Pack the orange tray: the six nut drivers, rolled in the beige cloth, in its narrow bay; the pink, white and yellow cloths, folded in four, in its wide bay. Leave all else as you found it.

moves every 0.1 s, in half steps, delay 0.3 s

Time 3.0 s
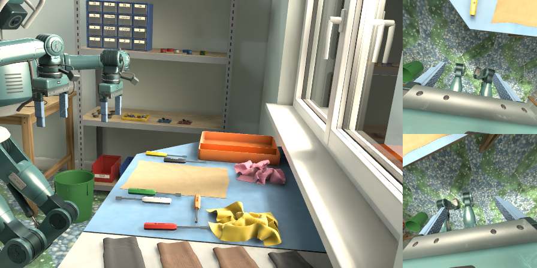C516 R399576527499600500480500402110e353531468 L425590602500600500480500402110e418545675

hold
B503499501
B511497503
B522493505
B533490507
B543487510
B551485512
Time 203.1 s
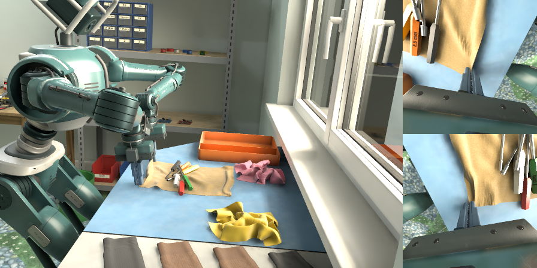C516 R462623529514599499599486493002e460548457 L466623581514599499401514507002e478553652

hold
R494502499
R489502498 L497502500
R483502498
R482504496 L497504500
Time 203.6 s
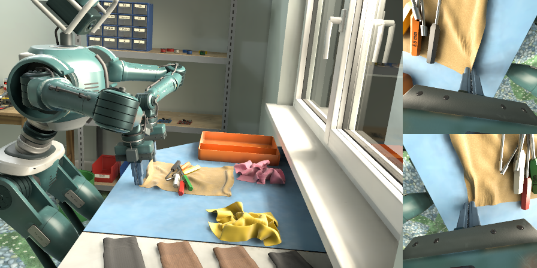C516 R462623529513599499599486493002e460548457 L466623581514599499401514507002e478553652

R485504497 L498504501
R486502498
L498504501
hold
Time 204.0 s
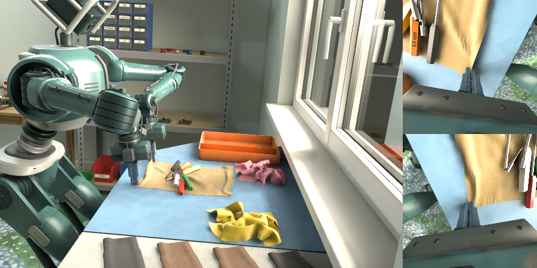C516 R459623529514599499599486493002e460549457 L466623581514599499401514507002e478553652

R499502498
hold
R499502498500500500510 L498504501501500502510
hold
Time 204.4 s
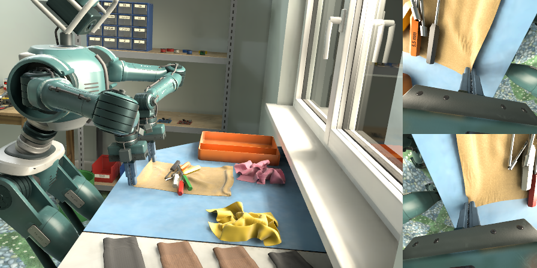C516 R457623528514599499599486493002e460549457 L466623581514599499401514507002e478554652

L500502500
hold
hold
hold
R491500502499500506500 L493500500500500503500
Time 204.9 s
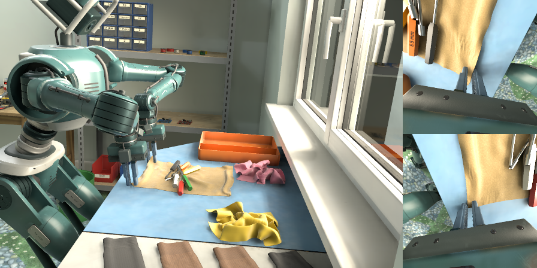C516 R457623528514599500599486493012e460549456 L465623581514599499401514508012e478554652

R484500502500500510500 L483500501499500506500
R484500502500500510500 L481500502499500506500
R486500501502500509500 L484500502501500504500
R488500501502500509500 L487500500499500506500
R493498500500500507503 L490498500500500507503
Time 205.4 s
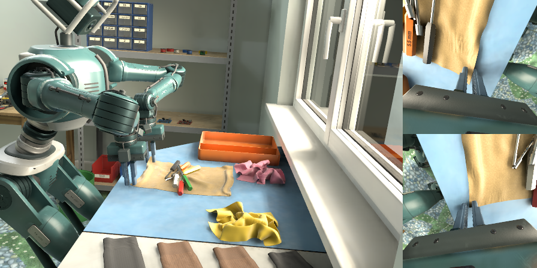C516 R455623528510599499599490493012e460549457 L464623582512599499401512508012e478554652

R498490501499500506500 L496490501500500507500
R503480500501500504503 L503480500500500507505
R507470500501500504500 L507470500500500507500e499474506
R510464500 L507464500500500507503
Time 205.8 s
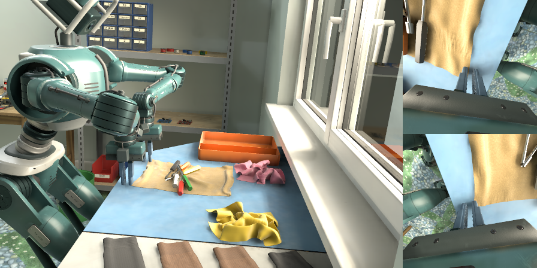C516 R453623529504600500600496493012e460549456 L461623582508600499401508508012e478554652

R512464499500500503500 L507462500
R513464498500500503504 L510464500501500504500
R524468495 L520470500
R537474492e490478490 L530474500
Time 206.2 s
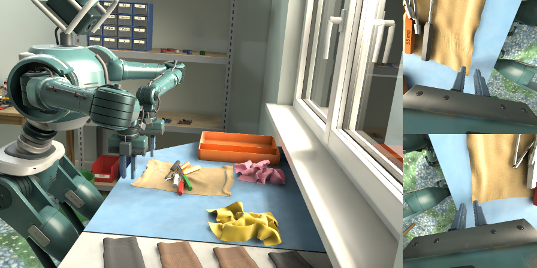C516 R454617529501600500600499493018e459546455 L462617582502600500400502508020e478550654

R547478486 L538476501
R555478483 L546478500500500500503
R563478480 L552480498
R567480476500500500503 L557480499500500500504
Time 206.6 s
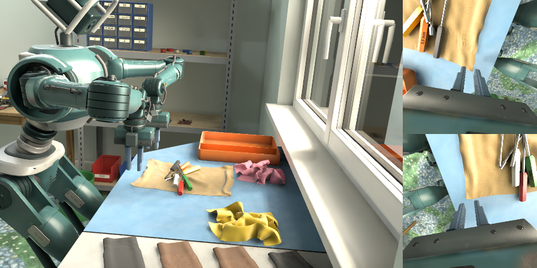C516 R459610527500600500600500493022e457541453 L466610582500600500400500508020e477546655

R573480474 L561480501
R579480475 L564480502
R583482474e502490503 L568482501
R581484474e505490506 L567484499
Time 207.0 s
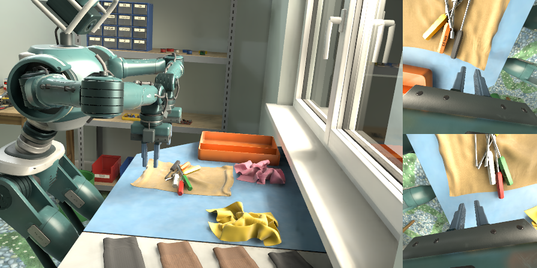C516 R473605523499600500600501493023e454539451 L477605581500600500400500508020e477544656

R549490482 L543490500
R515498493
R500500500 L500500500
hold
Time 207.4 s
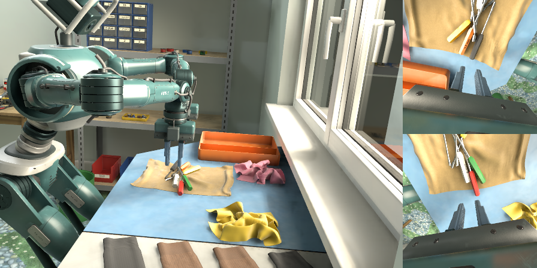C516 R491601517499600500600501493025e454538451 L492601581500600500400500507024e477543654

hold
hold
R501506502502498499500 L499502506500502500500
R501514502 L500504510500504500500
R501518502500498500500 L500504513500506500500e494496509
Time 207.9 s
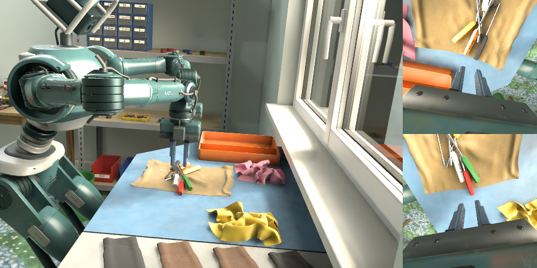C516 R493601516499600500600501493025e455538452 L494601581500600500400500508024e477542654

R501520502500496500500 L499504516500506500500e492494513
R502520503 L499504518500506500500
R502522503500496500500 L499506518500508500503
R502524503 L499506518500508500500
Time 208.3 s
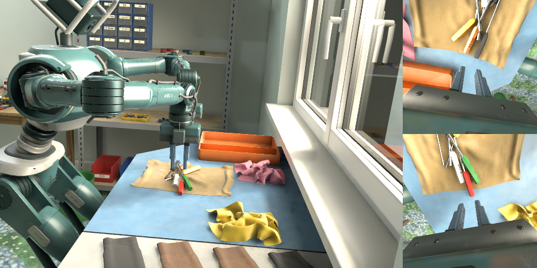C516 R493603516500600501600500494025e455539452 L494602583500600500401500510024e477542656

R502524503500496500503 L500506520500508500500
R502524503 L500506520500508500500
R502522503500496500500 L499506518500508500500
R502520503 L499506516500506500500
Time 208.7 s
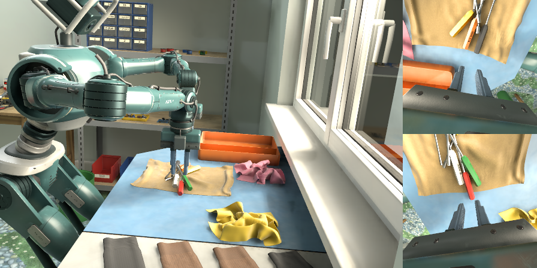C516 R493608517500600501600500497025e456541452 L494602587500600500401500515027e475543659

R503520500500498500500 L501506517500506500500
R501518502500496500500 L501504514500506500500
R501514502 L500504513500504500500
R501508502
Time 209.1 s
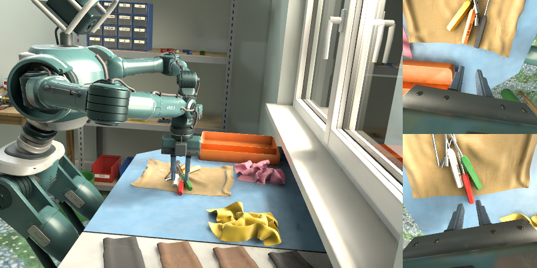C516 R494613518500600501600500500028e457543453 L493604591500600500402500521027e473544663

hold
hold
hold
R500508500
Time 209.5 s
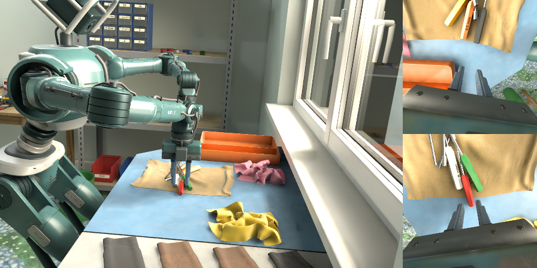C516 R494616518500600501600500502028e458545454 L494605594500600499403500524027e471544665

R500516500
R500522500
R500522500
R500520500
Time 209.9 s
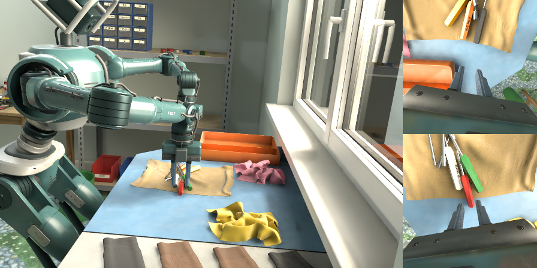C516 R494618518500600501600500501028e458545454 L494605594500600500403500524027e471544665

R500518500
R500510500
R500504500
hold
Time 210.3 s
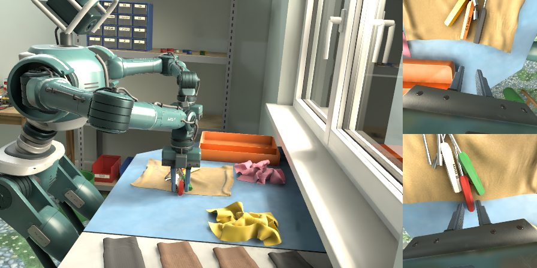C516 R494622518500600501600500501028e458548454 L494605594500600500403500524027e471544665

hold
R500498500500500500472
hold
R500500500
hold
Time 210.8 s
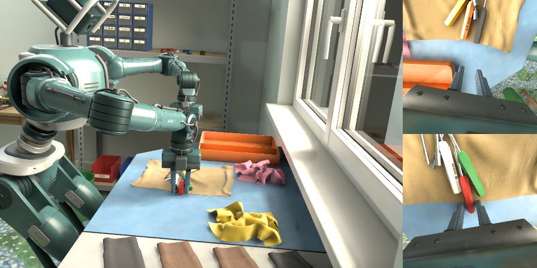C516 R494623518500600501600500501028e458548454 L494605594500600500403500524027e471544665

hold
hold
R499500486e494492492
R499500473
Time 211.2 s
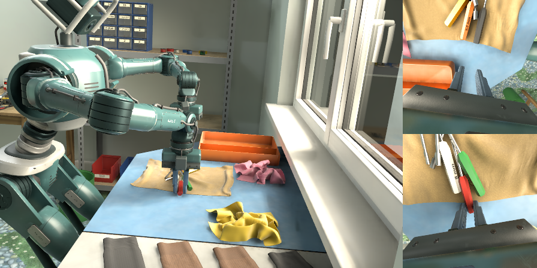C516 R494623518500600501600500501016e458548454 L494605594500600500403500524027e471544665

R500498470
R499498473
R501496474
R502496476
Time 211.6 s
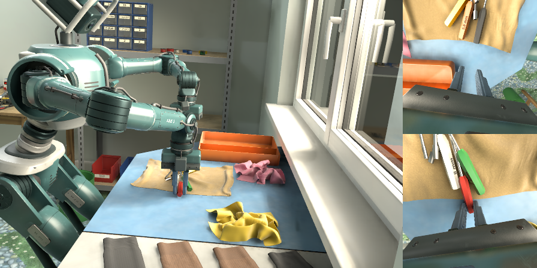C516 R494623515500600501600500501016e457547453 L494605594500600500403500524027e471544665

R503496478
R503496480
R502488483
R503480485
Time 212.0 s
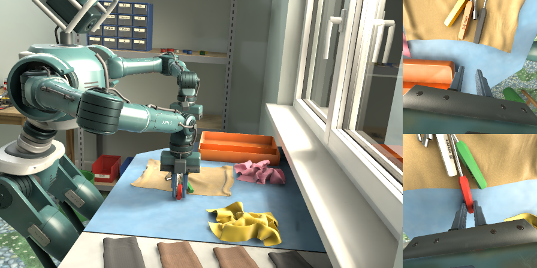C516 R494622509500600501600500502016e453547449 L493605594500600500403500524027e471544665

R506472488
R507468490
R508472491
R509480496
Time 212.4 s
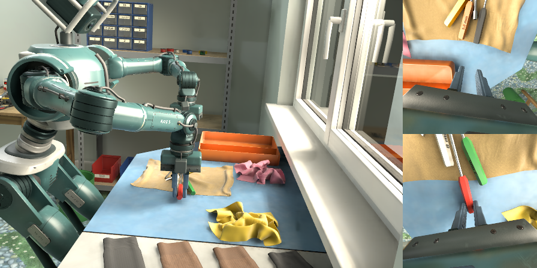C516 R494621506500600501600500501016e451546447 L494605594500600500403500524027e471544665

R517488509
R527496525500502500500
R535500539499504498500e538496537
R539500548499506498500e541492544
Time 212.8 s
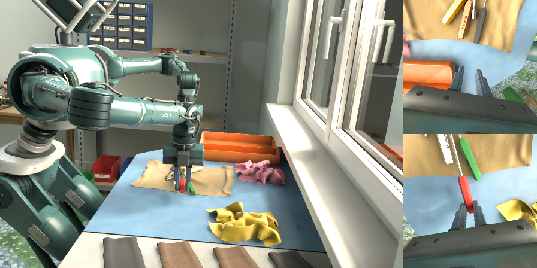C516 R496614504500600501600500501016e450544446 L494605594500600500403500524027e471544665

R543500553500506500500
R545500556500506500500
R544500557502506499500
R538500554502506499500
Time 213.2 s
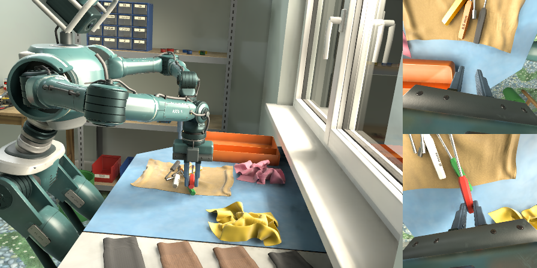C516 R502614510500600500600500499016e457543454 L494605594500600500403500524027e471544665

R531500544
R522502536500502500500
R513506523
R506510511
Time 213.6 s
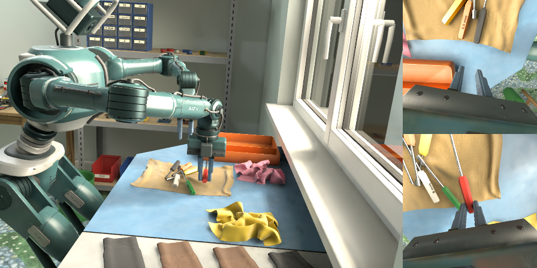C516 R512614522500600500600500495016e466544466 L494605594500600500403500524027e471544665

R502514506
R501518504
R501522504
R500524503
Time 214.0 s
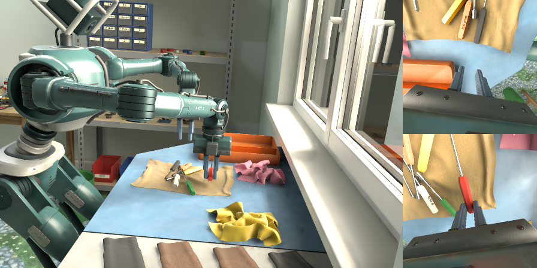C516 R516615529500600500600500493016e470546471 L494605594500600500403500524027e471544665

R500524503e504504505
R500522503
R500514503
R500506500
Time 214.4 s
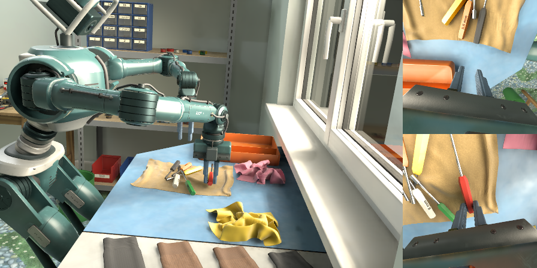C516 R516620530500600500600500493016e470548472 L494605594500600500403500524027e471544665

hold
hold
R500500500500500500510
hold
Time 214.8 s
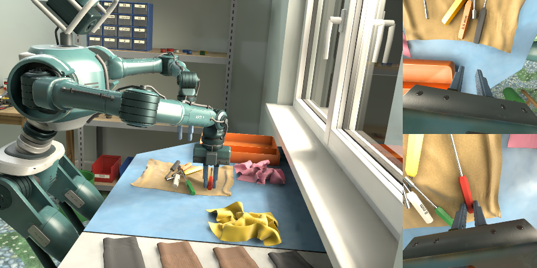C516 R517623530500600500600500493016e470549473 L494605594500600500403500524027e471544665

hold
hold
hold
hold
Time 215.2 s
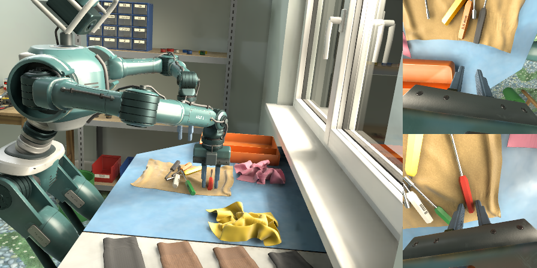C516 R517623530500600500600500493026e470549473 L494605594500600500403500524027e471544665

R500488500
R498476501
R497472500
R497474500
R497480500
R494486502
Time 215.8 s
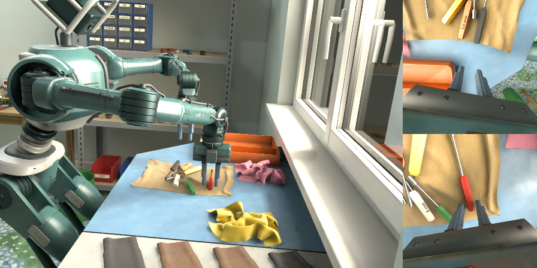C516 R516620530500600500600500493026e470548473 L494605594500600500403500524027e471544665

R490492503500496500500
R485496507500492500497
R479500509500490500500
R474502512500486500497
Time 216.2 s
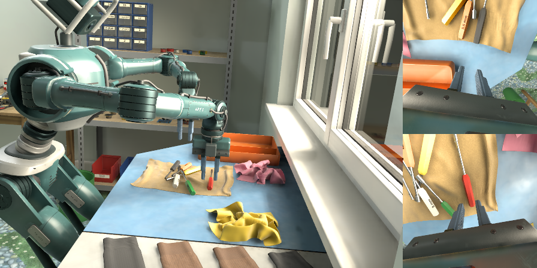C516 R516616530500600500600500493026e470546472 L494605594500600500403500524027e471544665

R470502513500484500500
R468502514500482500500
R465502517500480500500
R462502519500478500496e500494500
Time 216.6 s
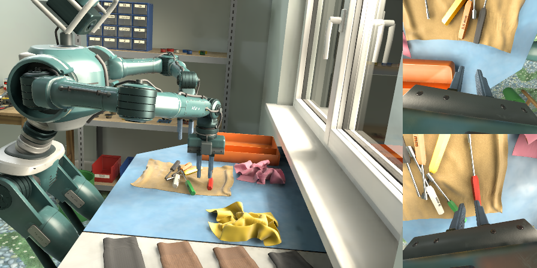C516 R511616532500600500600500501022e469545471 L494605594500600500403500524027e471544665

R459504519500476500500e500494500
R462504519500476500500e502496506
R476504511498486501500
hold
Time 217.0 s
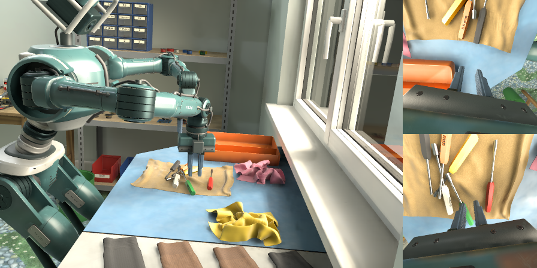C516 R503616536500600500599500516018e469545470 L494605594500600500403500524027e471544665

hold
hold
R501508502
R500514503
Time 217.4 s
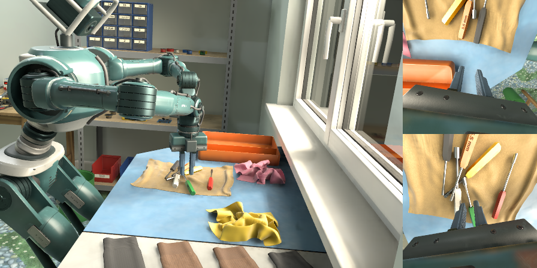C516 R498617538500600500596500527018e469544471 L494605594500600500403500524027e471545665

R498520501
R498522501500500500497
R498520501
R498516501
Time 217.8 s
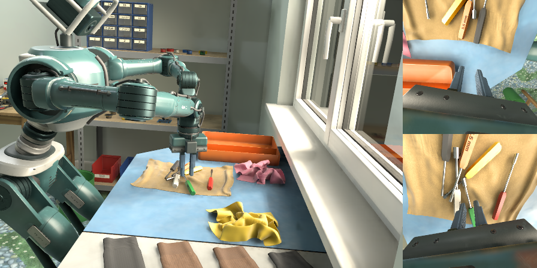C516 R498618539500600500596500527018e469545471 L494605594500600500403500524027e471545665

R498510501
hold
hold
hold
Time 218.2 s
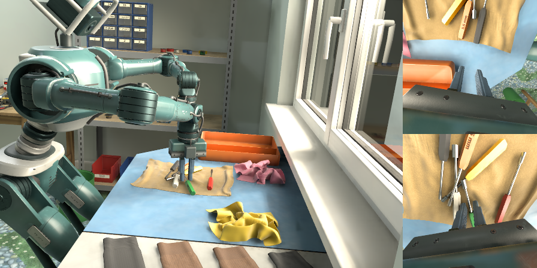C516 R498622539500600500596500527015e470548472 L494605594500600500403500524027e471545665

hold
R500500500500500500485
hold
hold
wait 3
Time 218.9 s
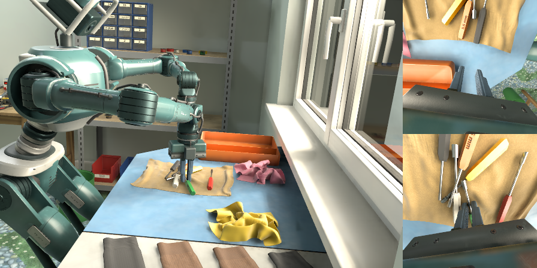C516 R497623539500600500596500527005e470548472 L494605594500600500403500524027e471545665

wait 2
R500490497
R502480496
R502476496
R500478497
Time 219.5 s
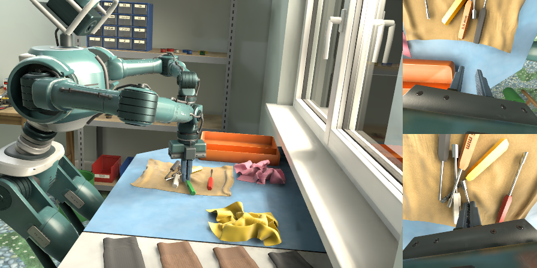C516 R497623539500600500596500527004e470548472 L494605594500600500403500524027e471545665

R502480499
R503482498
R503486498
R503490500
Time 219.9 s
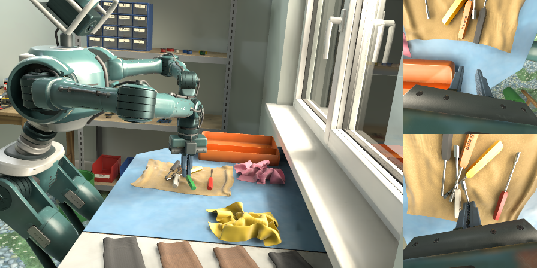C516 R498618538500600500596500527004e469546471 L494605594500600500403500524027e471545665

R509494506500504500500
R517496512500510500500
R523498517500516500500
R526500521500520500500
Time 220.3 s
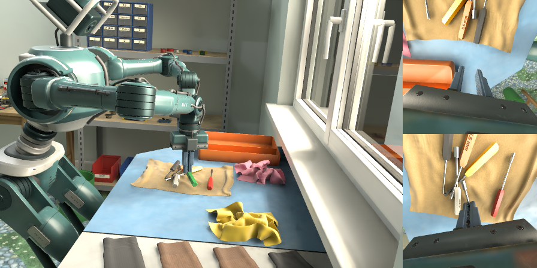C516 R498615538500600500596500527004e469544470 L494605594500600500403500524027e471545665

R528500524500522500500
R531500527502522499500e514498535
R531500527502522499500
R528500524500522500500
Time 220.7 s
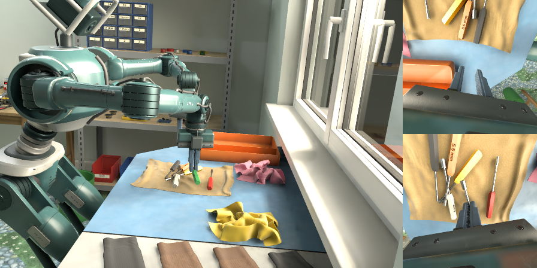C516 R504615542499600500599501514004e471545475 L494605594500600500403500524027e471545665

R523500520500518500500
R516498518500512500500
R508502511500506500500
R503506508
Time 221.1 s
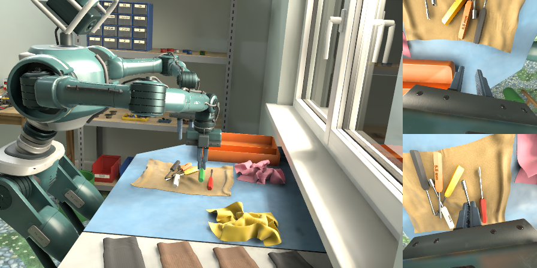C516 R510615548499600500600501497004e474545482 L494605594500600500403500524027e471544665

R501512504
R500512503
R500508500
R500502500
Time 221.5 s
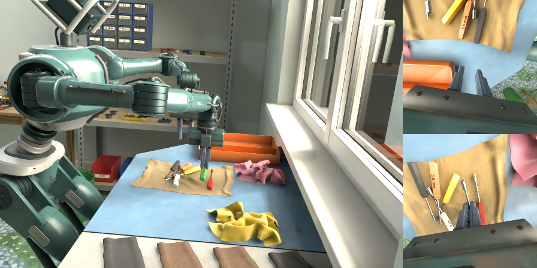C516 R512615550499600500600501493004e475546486 L494605594500600500403500524027e471544665

hold
hold
R500506500
R503514500
R503520500
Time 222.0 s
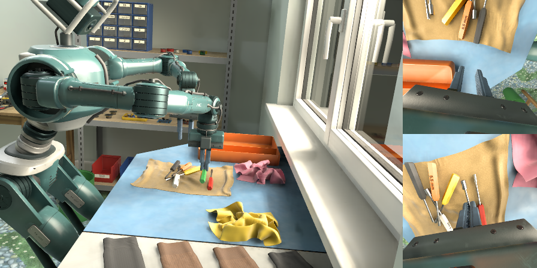C516 R512617550500600500600500493004e475547486 L494605594500600500403500524027e471544665

R503520500
R502518499
R502516499
R502510499
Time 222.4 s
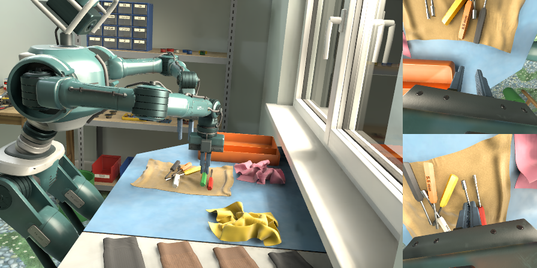C516 R512620550499600500600501493004e475548487 L494605594500600500403500524027e471544665

hold
hold
R500500500502502499510
R500500500502502499509
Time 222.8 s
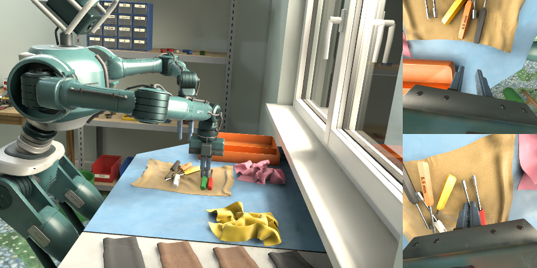C516 R513623550500600500600500493004e475550487 L494605594500600500403500524027e471544665

R500500500500500500500
hold
hold
hold
